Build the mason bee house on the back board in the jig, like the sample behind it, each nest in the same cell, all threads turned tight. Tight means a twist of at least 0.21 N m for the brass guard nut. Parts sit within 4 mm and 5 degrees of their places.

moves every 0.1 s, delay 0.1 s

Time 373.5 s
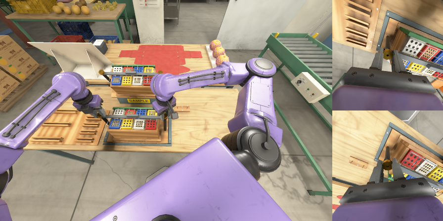C556 R500624322500600501410501457027e583565334 L418623323500600500600500494026e388581245 E469557

R500499500500577500500 L500499500500575500500
R500499500500573500500e500491499 L500499500500572500500e506519503
R500499500500554500500 L500499500500553500500
L500499500500531500500
L500499500500513500500
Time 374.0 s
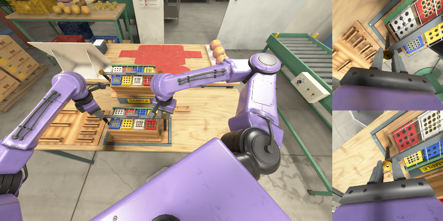C556 R500624322500600500407500537027e583562334 L418623323500600500565500424026e390586246 E469557

hold
R500498500500501500500
hold
hold
R500498500500500500511 L500499500500500500511
hold
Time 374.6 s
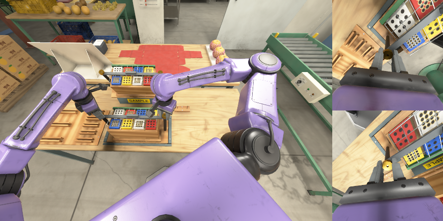C556 R500624322500600500410500543032e583561334 L418623323500600500560500420026e390587246 E469557

hold
hold
R500501500500488500500 L500500500500488500500
R500501500500467500500 L500500500500466500500e497491499
R500500499500445500500 L500500500500445500500
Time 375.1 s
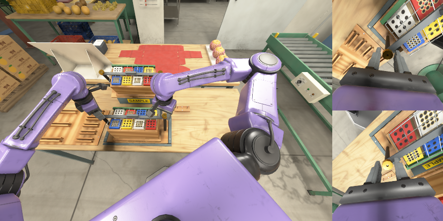C556 R500623322500600500406500534038e583562334 L418623323500600500567500426037e390586246 E469557

R500500499500432500500e501512501 L500500500500432500500e495483497
R500500500500427500500 L500499500500427500500
R500500500500425500500e501514501 L500499500500425500500e496481498
R500500500500425500500 L500499500500425500500
R500500500500425500500 L500500499500425500500e497481499
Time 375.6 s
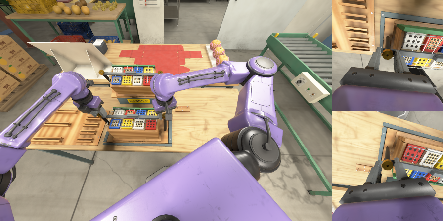C556 R500623322500600501412500452038e583565334 L418623323500600500600500501037e388580246 E469557

R500500500500425500500 L500500499500425500500
R500500500500425500500e501512501 L500500500500425500500e497482499
R500500500500424500500 L500499500500424500500
R500500500500424500500e500514500 L500499500500424500500e499484499
R500500500500424500500 L500499500500425500500
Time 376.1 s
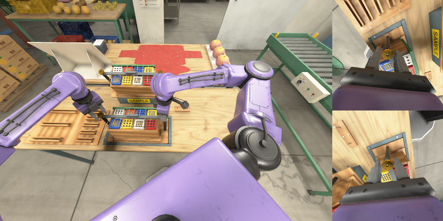C556 R500623322500600501494501400038e583569335 L418623323500600500552500585037e387572245 E469557

R500500500500425500500 L500500500500425500500e500484499
R500500500500425500500e500512500 L500500500500425500500
R500500500500425500500 L500500500500425500500
R500500500500425500500e500513500 L500500500500425500500
R500499500500425500500 L500499500500425500500
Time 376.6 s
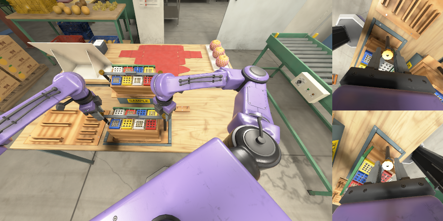C556 R500623322500600500586500450038e583575335 L418623323500600500447500585037e387564245 E469557

R500499499500425501500e500514499 L500499500500425500500e503480500
R500500499500424501500 L500499500500424500500
R500500499500424501500e499515499 L500500500500424500500e504481500
R500500500500424500500 L500500499500424500500
R500500500500425500500e498515499 L500500499500425500500e506481500
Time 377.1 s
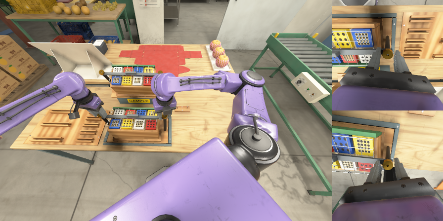C556 R500623322499600500588501547038e583580334 L418623323500600500400500500037e389556245 E469557

R500500500500425500500 L500499500500425500500
R500500500500425501500e498516498 L500500500500425500500e508480501
R500500500500425501500 L500500500500425500500
R500500500500425501500e497517498 L500500500500425500500e509480501
R500500500500425500500 L500499500501425500500
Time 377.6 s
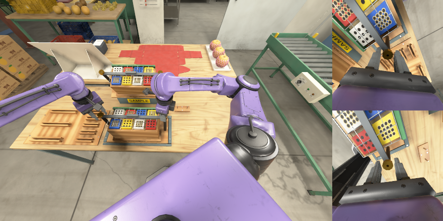C556 R500623322500600500518501598038e582584334 L418623323500600500438500421037e392549246 E469557

R500500500500437500500 L499499500501437500500
R500500500500458500500 L500499500500458500500
L499500500500479500500e502496500
Re499505499 L500500500
R500500500500498500492 L500500500500498500492
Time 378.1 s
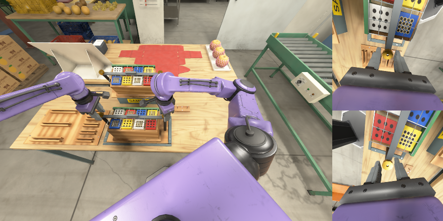C556 R500623322500600499454501589038e581589334 L418623323500600500500500400037e395543246 E469557

L500500500500500500500
R500500500501500500492 L500500499500501500492
hold
L500500500500500500492
L500500500500500500500
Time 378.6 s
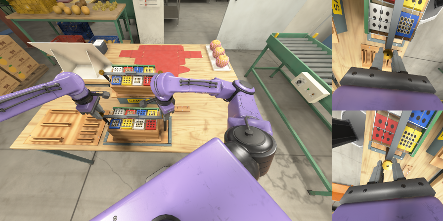C556 R500623322500600500453500588027e581590333 L418623323500600500500500400025e395543246 E469557

R501500500500512500492 L500500500500512500500
R501500500500534500500 L500500500500534500500
R500500500500555500500e504487502 L500500500500555500500e490517498
R500500500500568500500 L500500500500568500500
R500500500500573500500 L500500500500573500500e488524498
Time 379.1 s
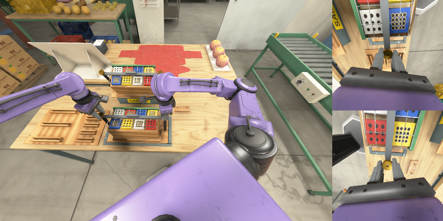C556 R500623322500600500485500599027e581587334 L418623323500600500466500406025e394545246 E469557

R500500499500575500500e503486501 L500500500500574500500
R501500499500575500500 L500500499500575500500e490523498
R501500499500575500500 L500500499500575500500
R500500499500575500500 L500500499500575500500e493522499
R500500499500576500500 L500500499500575500500
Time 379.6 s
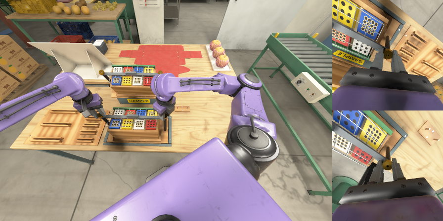C556 R500624322499600500581500558027e583581334 L418623323500600500401500487025e389555245 E469557

R500500499499576500500e501486501 L500500499500575500500e494523499
R500499499499576500500 L500500499500575500500
R500499499499575500500e501489501 L500499499500575500500e496523501
R500499499500575500500 L500499500500575500500
R500499499500575500500 L500499500500575500500e498521501
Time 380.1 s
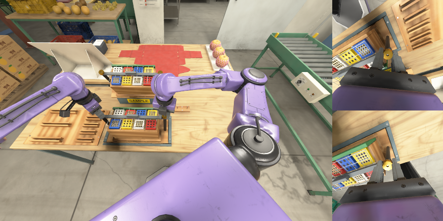C556 R500624322499600500592501462027e583576334 L418623323500600500436500577025e387563244 E469557

R500499499500575499500 L500499500500575500500
R500499499500575500500e499489501 L500499500500576500500e499521501
R500499499500575500500 L500499500500576500500
R500499499500576500500 L500499500500575500500e500521500
R500499499500576500500e499489500 L500499500500575500500
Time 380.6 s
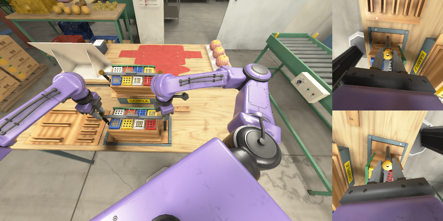C556 R500624322500600501518501402027e583571335 L418624323500600500531500595025e387571245 E469557

R500499500500576500500 L500499500500575500500
R500499500500575500500e500491500 L500499500500575500500
R500499500500575500500 L500499500500575500500e502519500
R500499500500575500500 L500499500500575500500
R500499500500575500500 L500499500500576500500e503521500
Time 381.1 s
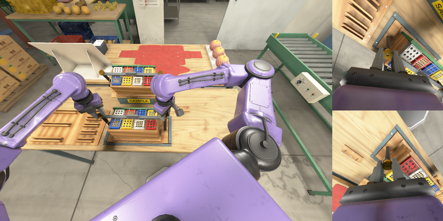C556 R500624322500600501433501426027e583568335 L418624323500600500594500535025e388577245 E469557

R500499500500576500500 L500499500500576500500
R500499500500575500500 L500499500500575500500e505520502
R500499500500576500500 L500499500500575500500
R500499500500563500500e500491499 L500499500500563500500
R500499500500542500500 L500499500500542500500
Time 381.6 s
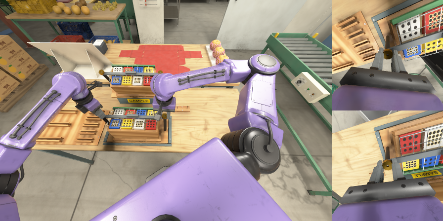C556 R500624322500600500401500517027e583563334 L418623323500600500579500439025e389584246 E469557

hold
hold
hold
hold
R500499500500500500511 L500499500500500500513
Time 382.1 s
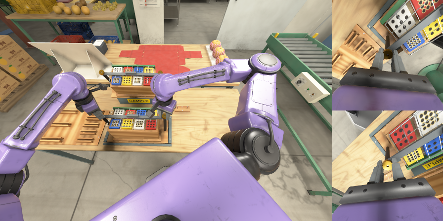C556 R500624322500600500409500542027e583562334 L418624323500600500561500420025e390587246 E469557

hold
hold
hold
R500500500500496500500 L500500500500496500500
R500500500500478500500 L500500500500478500500e499497500
R500500500500456500500 L500500500500456500500
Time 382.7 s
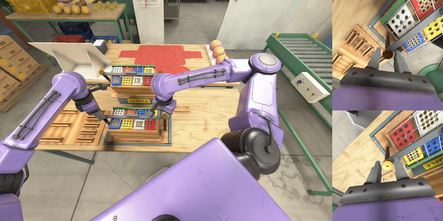C556 R500624322500600500409500542038e583562334 L418623323500600500561500421038e390587246 E469557

R501500500500438500500e501510501 L500500499500438500500e495486498
R501500500500429500500 L500499500500430500500
R500500500500426500500e501513501 L500500499500427500500e495481497
R500500499500425500500 L500500500500426500500e496482498
R500500500500425500500 L500500500501425500500
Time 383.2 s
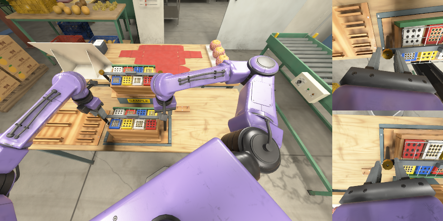C556 R500623322500600500405500470038e583565334 L418623323500600500598500481038e388581246 E469557

R500500500500425500500 L500499500501425500500e497483498
R500500500500425500500e500512501 L500499500500426500500
R500500500500425500500 L500499500500426500500
R500500500500425500500 L500500500500426500500e499482499
R500500500500425500500 L500500500500425500500
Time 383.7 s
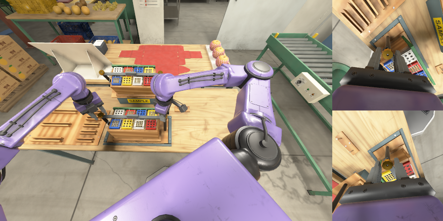C556 R500624322500600500484500401038e583571335 L418624323500600500562500579038e387573245 E469557

R500500500500425500500 L500500500500425500500e500482499
R500499499500425500500 L500499500500425500500
R500500500500425501500e500513500 L500499500500426500500e501481500
R500500500500425501500 L500499499500426500500
R500500500500425501500 L500500499500426500500e501483498
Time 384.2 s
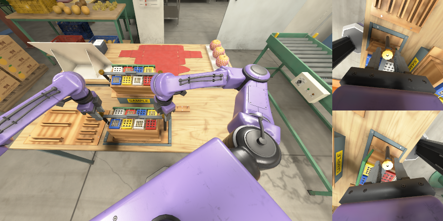C556 R500623322500600500567500426038e583573335 L418623323500600500476500597038e387566245 E469557

R500500500500424500500e499512500 L500500500500426500500
R500500500500424500500 L500500500500426500500
R500500500500424500500e498514499 L500500500500425500500e505480501
R500500500500425500500 L500500500500425500500
R500500499500425501500e498515499 L500499500500425500500e505480500
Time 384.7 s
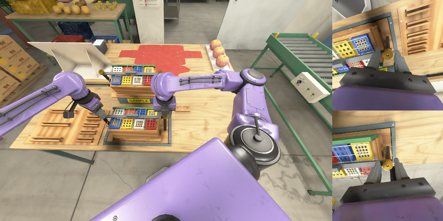C556 R500623322500600500596500528038e583579335 L418623323500600500403500524038e389557245 E469557

R500500499500425501500 L500499500501426500500
R500500499500425501500e498516498 L500499500500426500500e507481500
R500500500500425500500 L500500500500426500500
R500500500500425500500e496517498 L500500499500426500500e509480501
R500500500500425500500 L500500500500425500500
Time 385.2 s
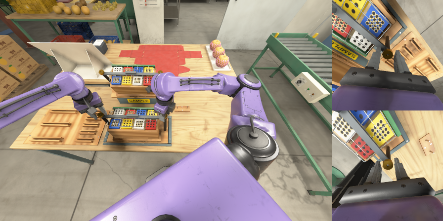C556 R500623322500600500528500596038e582584334 L418623323500600500427500431038e392549246 E469557

R500500500500429501500 L500500500501429500500e510480501
R500500500500447501500 L499499500501447500500
hold
hold
R500500500500497500492 L500500500500497500492
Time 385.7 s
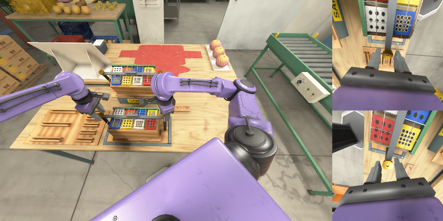C556 R500623322500600500456500590038e581589333 L418623323499600501492500400038e395544246 E469557

hold
L500500500500500500492
R500500500500500500492
L500500500500500500492
R500500499500500500492
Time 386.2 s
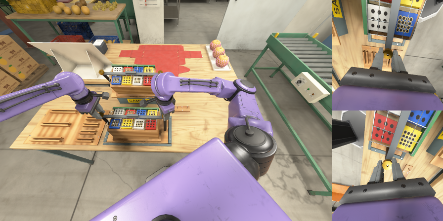C556 R500623322500600500454500589026e581589333 L418623323500600500495500400025e395543246 E469557

hold
hold
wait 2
R500500499500523500500e500497500 L500500500500519500500
R500500499500546500500 L500500500500539500500
R500500499500566499500 L500500500499556500500e490518498
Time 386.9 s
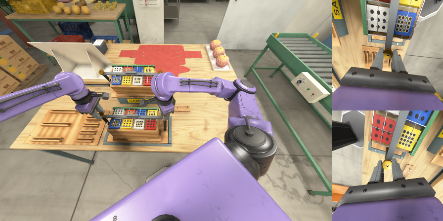C556 R500623322500600500462500592025e581589333 L418623323500600500488500401025e395544246 E469557

R500500499500574499500 L500500499499562500500
R500500500500576499500e503484502 L500500499499564500500e490522498
R500500500500576499500 L500500499499564500500
R500499500500576499500e502486502 L500500499499565500500
R500499500500577500500 L500500499500565500500
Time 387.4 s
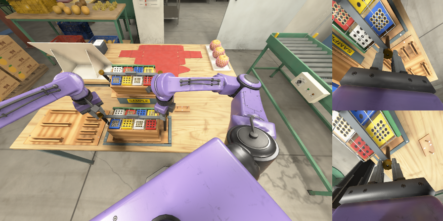C556 R500623322499600500555500584025e582583334 L418623323500600501419500442025e391551245 E469557

R500499500500577500500e501487501 L500500499500565500500e494519500
R500499500500577500500 L500500499500564500500
R500499500500577500500 L500500499500564500500e495521501
R500499500500577500500 L500500499500564501500
R500499500500577500500e500490500 L500500499500565501500
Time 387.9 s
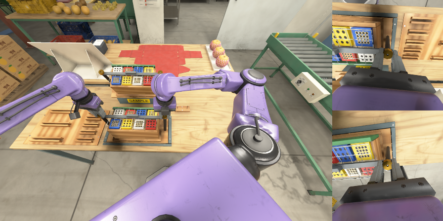C556 R500623322499600501599501486025e583576334 L418623323500600500405500532025e388559245 E469557

R500499500500577500500 L500500499500565501500e497517500
R500499500499577500500 L500500499500565501500
R500499500499577500500 L500500499500565501500e498520500
R500499500499577500500 L499500499500565501500
R500499500499576500500 L499500499500565501500e499517501
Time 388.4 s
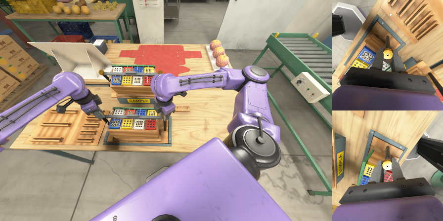C556 R500624322499600501540501408025e583573335 L418623323500600500464500593025e387566245 E469557

R500499500499576500500 L499500499500564501500
R500499500499576500500 L499500500500564501500e500518502
R500499500499577500500 L499500500500565501500
R500499500499575500500e500490500 L499500500500563500500e500518502
R500499500499564500500 L499500500500555500500
